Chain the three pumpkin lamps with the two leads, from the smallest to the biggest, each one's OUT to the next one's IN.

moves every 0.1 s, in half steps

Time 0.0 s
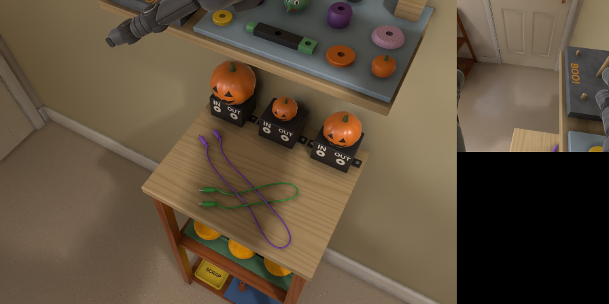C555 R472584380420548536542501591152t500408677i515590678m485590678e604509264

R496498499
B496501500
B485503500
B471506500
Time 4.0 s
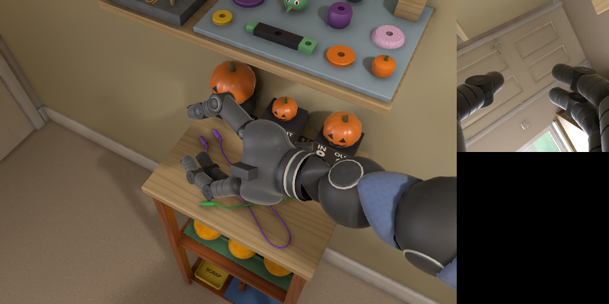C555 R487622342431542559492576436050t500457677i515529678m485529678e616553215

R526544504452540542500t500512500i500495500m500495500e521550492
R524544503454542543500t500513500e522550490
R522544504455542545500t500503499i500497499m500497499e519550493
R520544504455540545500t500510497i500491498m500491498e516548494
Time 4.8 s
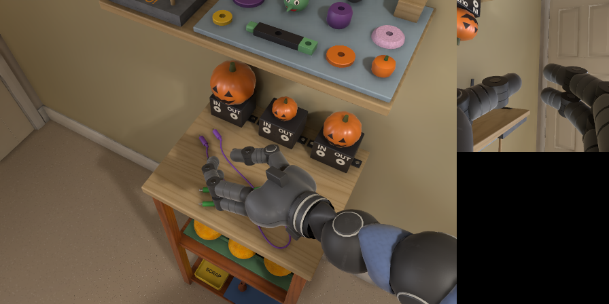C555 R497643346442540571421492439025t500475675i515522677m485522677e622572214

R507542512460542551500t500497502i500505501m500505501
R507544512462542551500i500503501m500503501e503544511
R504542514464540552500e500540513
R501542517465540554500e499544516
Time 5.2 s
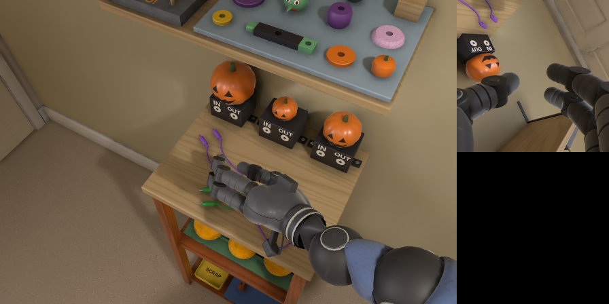C555 R499653349449539577420445474030t500473676i515525678m485525678e622582217

R499542518468540553500e499548518
R498540520468540553500
R496542522469542555500
R494540525471542556500
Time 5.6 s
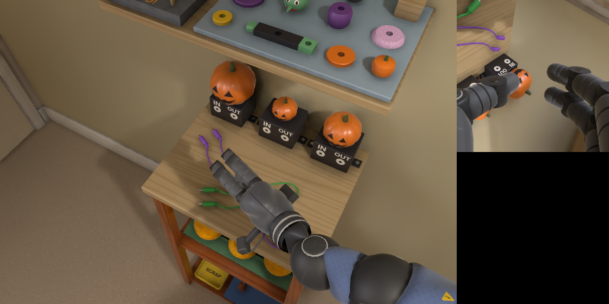C555 R499663355457538582449415513030t500473676i515525678m485525678e621592223

R492542527472540558500
R490542528474540559500
R489542530476540560500e480556534
R486540531478540558500e477550537
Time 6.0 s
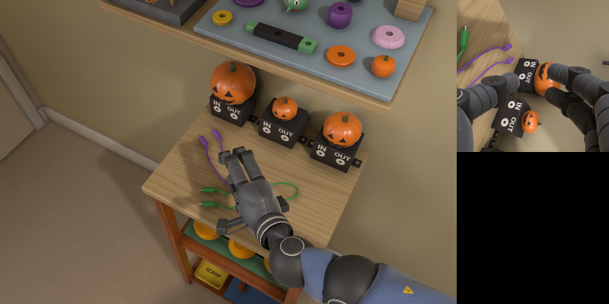C555 R498672362466536587500408539030t500473676i515525678m485525678e618605230

R483542535480540559500
R483544537480542559500
R481544536482542561500e467576534
R476542539486540561500e466578531
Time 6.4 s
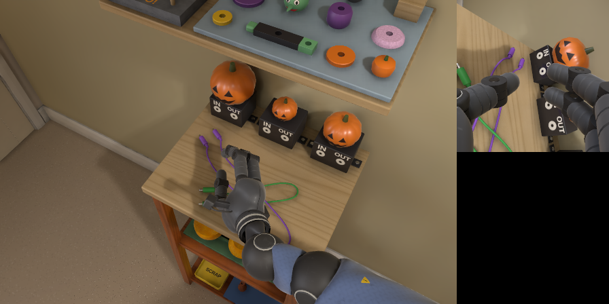C555 R495683371477536591553427542030t500473676i515525678m485525678e611620238

R477540537490536555500e465578527
R480536534492532548500e466570523
R482526526493526538500
R484518518496518528500
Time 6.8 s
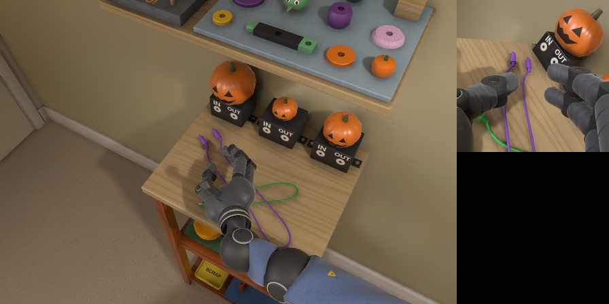C555 R491690378485535593582453531030t500473676i515525678m485525678e603635244

R491508508498510514500
hold
hold
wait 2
R496496499
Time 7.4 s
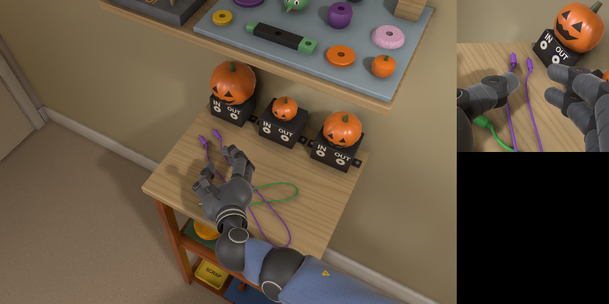C555 R491691379487535593585456529030t500473676i515525678m485525678e602638245

R494494498
hold
hold
hold
R493498510500494500500
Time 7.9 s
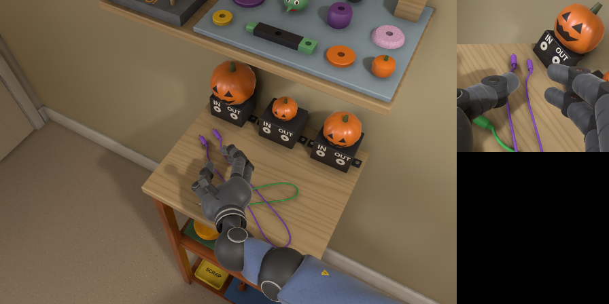C555 R490691379486535593585456529030t500473676i515525678m485525678e602638245

R485496523499488502500
R479496535498480501500e494486513
R474498544498474501500e492478519
R476502547497474503500e490480520
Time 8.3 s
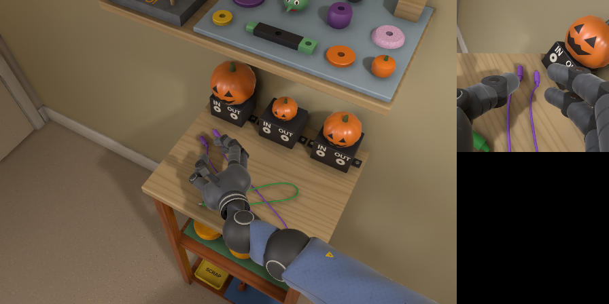C555 R486691386473535590581457541030t500473676i515525678m485525678e600635248

R476506545495474503500e485486523
R478510539498476501500e483492522
R479514535498480501500
R486516525498486501500
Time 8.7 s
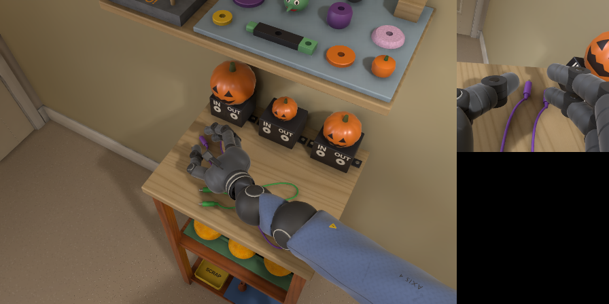C555 R481694396458537583573460555030t500473676i515525678m485525678e597633253

R489514516500490500500
R494508507
R498500501500498500500
hold
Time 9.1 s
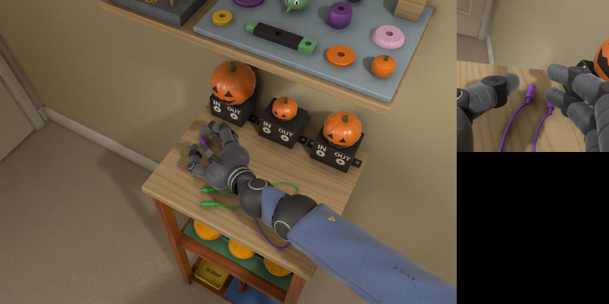C555 R480696398454537581570460559030t500473676i515525678m485525678e595634254

hold
R498500499t500504500i500496500m500496500
R497506510t500505500i500495500m500495500
R496514520501502498500i500495500m500495500
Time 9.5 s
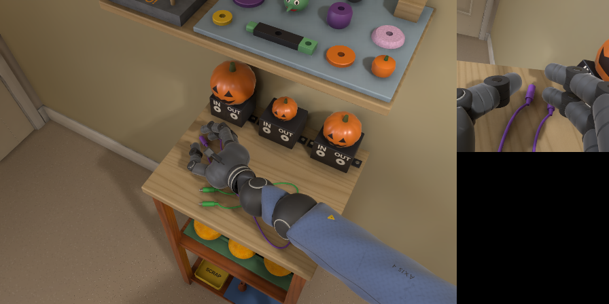C555 R480697400454537580570460559023t500477676i515522678m485522678e595634255

R496522526t500505500i500495500m500495500
R494524525t500501500i500499500m500499500
R494524519500502500500t500507498i500494498m500494498
R497524511t500502500i500498500m500498500
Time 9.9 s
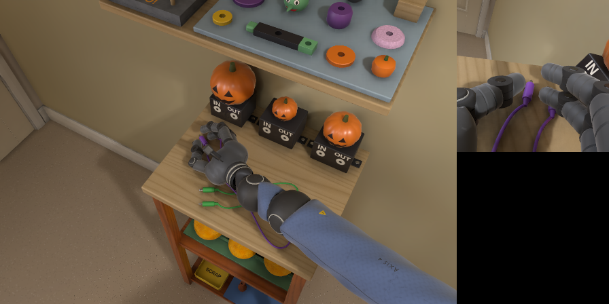C555 R480703405455537581571460558013t500481676i515517677m485517677e590638258

R498524506t500507498i500494498m500494498
R498522501t500512495i500490496m500490496
R498520499t500499501i500501501m500501501
R496514499i500504502m500504502
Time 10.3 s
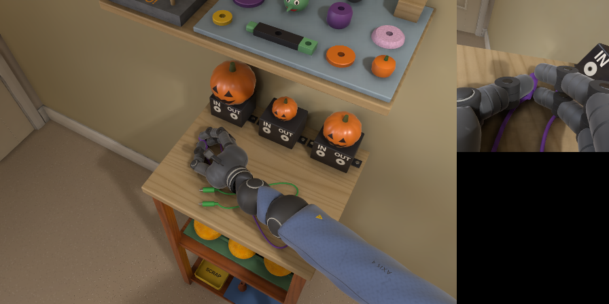C555 R480708406455537581571460558003t500487674i515513676m485513677e589642258

R497512497t500491504m500506503
R498512499m500504502
Rm500503501
Rt500493502
Rt500492503m500501500
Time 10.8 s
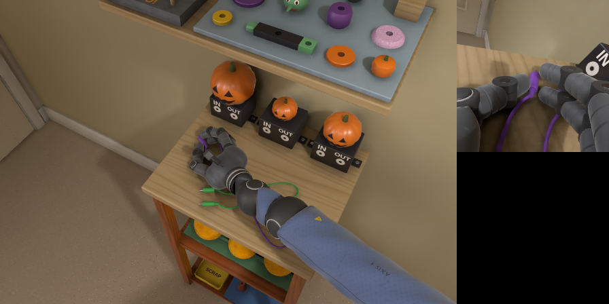C555 R479709406454537581571460558010t500486675i515517678m485519679e588643258

Rm500499499
Rt500491503
Rt500490504
R499508498t500485504i500505500m500504500
R500490494t500478503i500509500m500508500
R500470487t500477503
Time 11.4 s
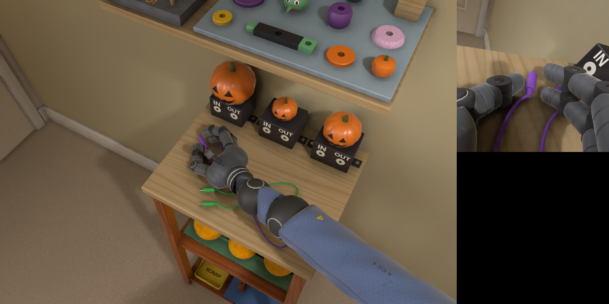C555 R480707405455537581571460558026t500474677i515522678m485522678e589643258

R499452475499500498500t500480502e521470492
R500442466499500498500t500496500e526464489
R501454467t500508499e522474488
R502472473501500498500t500511498
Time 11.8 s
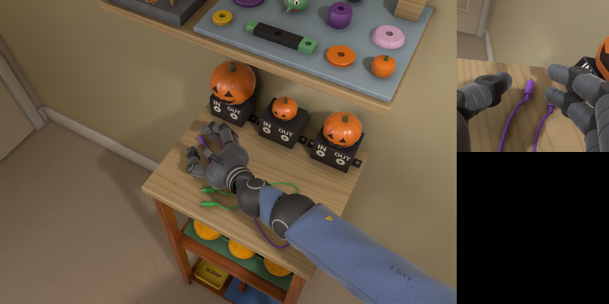C555 R480697398455538581571459558036t500467678i515526678m485525678e594636255

R500486487
Rt500504499
hold
hold
R498498499t500504500i500496500m500496500
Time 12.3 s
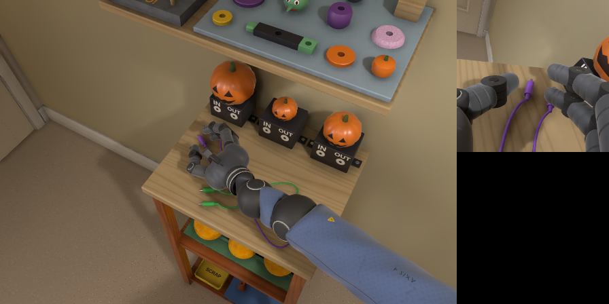C555 R480696398456538581571459558031t500472676i515526678m485525678e595636254

R495506509t500505500i500495500
R492514521m500495500
R490520526t500505500i500495500m500495500
R492522527499498502500t500505500i500496500m500495500
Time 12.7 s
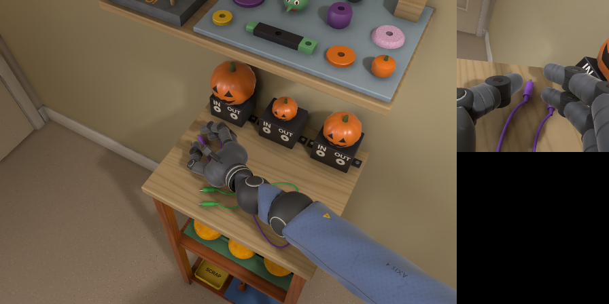C555 R480700402455538581571459558020t500478676i515521678m485520678e592638256

R494522521t500503499i500497499m500498499
R496522513t500510496i500491497m500492497
R496522505t500503499i500497499m500498499
R496522501t500508497i500494498m500494498
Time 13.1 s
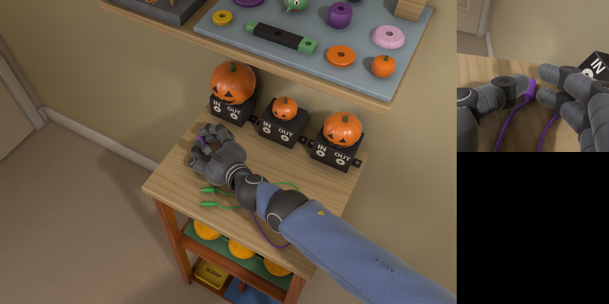C555 R479705405454538580570460559006t500486674i515514676m485514676e589642258

R498518499t500511496i500492497m500491497
R498514499t500498501i500501501m500502501
R498512499t500492504i500506503m500506503
R498514499t500487505m500508504
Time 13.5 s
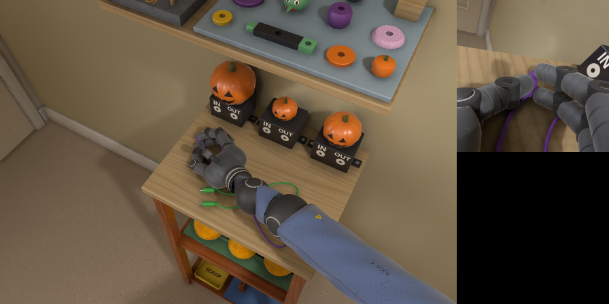C555 R479708405454538581570460559003t500487674i515513677m485512675e588644258

R498514499t500494503m500507504
Rm500505503
R500512500t500495502m500501500
Rt500493503m500498499
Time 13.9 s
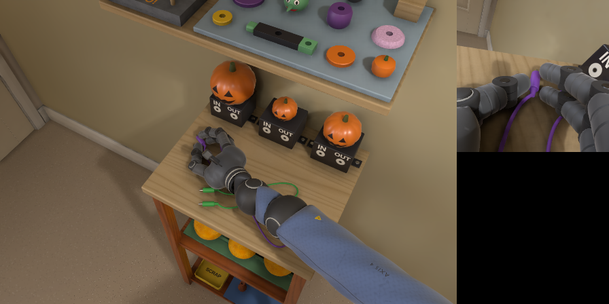C555 R478709405454537580571461559010t500486675i515517678m485519679e588645258

hold
Rt500492503
R500508500t500487503i500504500m500503499
R501490496t500480502i500509500m500509499
R499470489t500479503m500508500
R499452477501500496500t500482501e522474490
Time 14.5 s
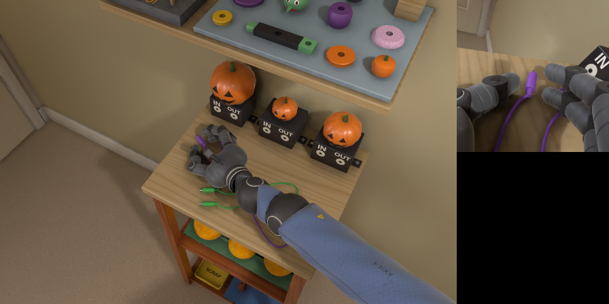C555 R479706405454538580571461559032t500470677i515523678m485524678e589644257

R501444467t500498500e527468487
R501454467t500507499e523476486
R501470475t500509499e516488488
R498486487e508494494
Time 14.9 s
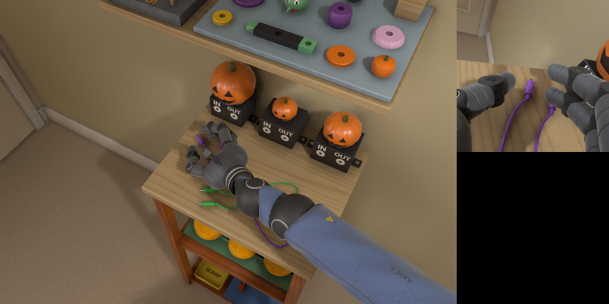C555 R480697398455538581570459558033t500470677i515526678m485525678e594638254

R499496496
R498496499
Rt500501500
hold
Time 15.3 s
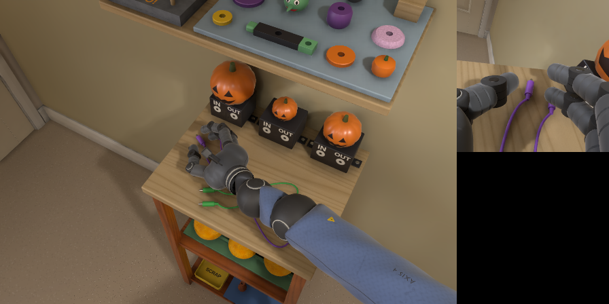C555 R480696398455538581570459559031t500472677i515526678m485525678e595637253

hold
R496502505t500505500i500495500m500495500
R493510517
R491518524t500505500i500495500m500495500
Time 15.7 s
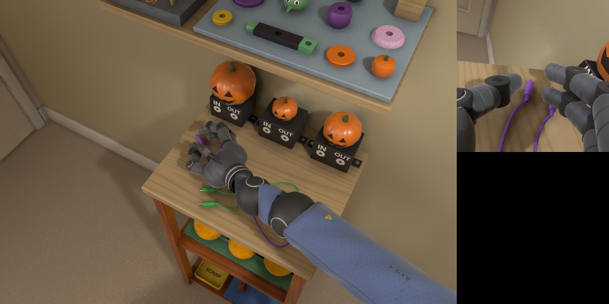C555 R479698400455538581570459559023t500477677i515522678m485522678e594638255

R490522526t500505500i500495500m500495500
R491524522t500506498i500495499m500495499
R495524517502502501500t500503500i500497500m500497500
R495524511t500508497i500494498m500494498
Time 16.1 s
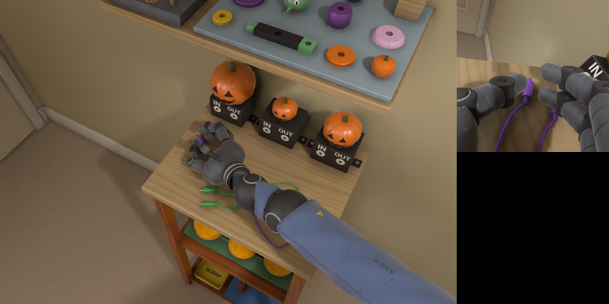C555 R478704405455537581570459558013t500482676i515517678m485517678e589642257

R494524505t500499501i500500501m500501500
R498522501500500500500t500499501m500501501
R499518498i500502501m500502501
R499512498
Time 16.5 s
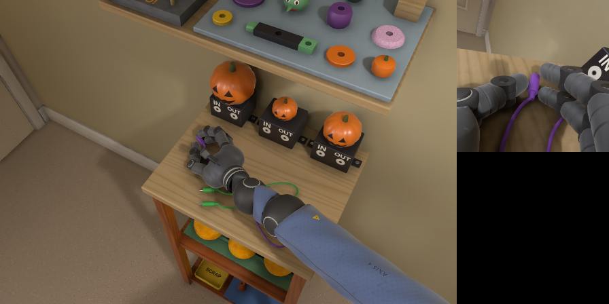C555 R478708406455537581571459558011t500483676i515517678m485517678e587646257

R499512498
R498512499t500497501
R500512500t500496501
Rt500494502
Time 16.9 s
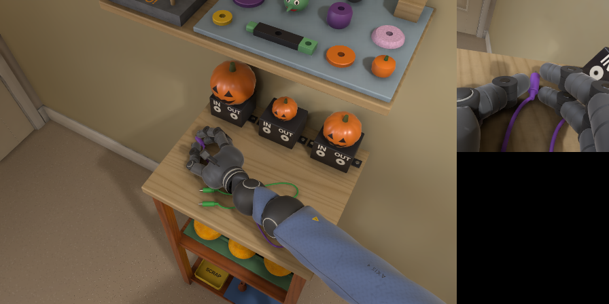C555 R477708406454537581571460558009t500485675i515517678m485517678e587647257

Rt500493502
hold
Rt500492503
Rt500492503
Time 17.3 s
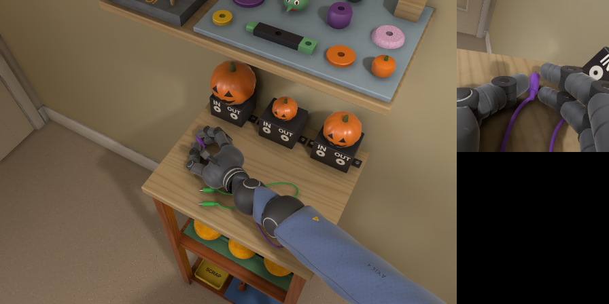C555 R477708406454537581571460558010t500485675i515517678m485517678e587647257

Rt500491503
hold
Rt500490504
hold
R499504498t500489504
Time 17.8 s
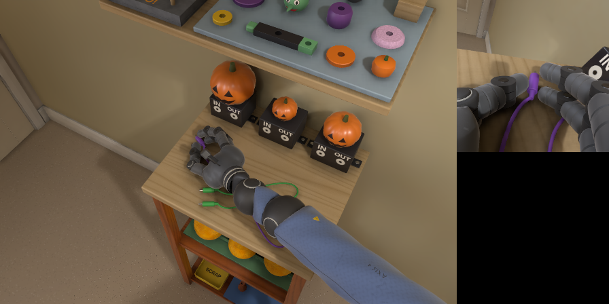C555 R478708406454537581571460558011t500484676i515517678m485517678e587647257

R498498499
R493498502
R490498505t500490503
R493500504t500492502
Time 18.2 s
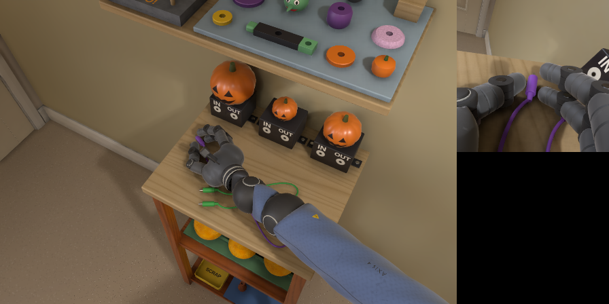C555 R477708407455537581571460558015t500480677i515517678m485517678e587647258

hold
hold
R496504499t500495502
R494510500500500500500
R493514502t500496502
